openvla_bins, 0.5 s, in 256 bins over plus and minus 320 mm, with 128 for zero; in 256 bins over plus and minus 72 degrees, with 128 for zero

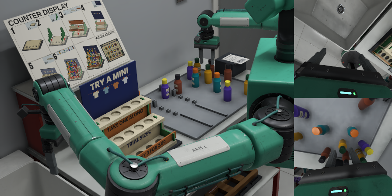R 286 -175 2052, 9 88 47, -92 -11 38, 43. L -228 163 1193, 8 88 46, 32 -46 83, 110. Base. Camera 939, -8 -88 -46

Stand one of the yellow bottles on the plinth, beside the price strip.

130 137 132 129 145 138 7 128 128 128 128 128 128 255 128 128 128
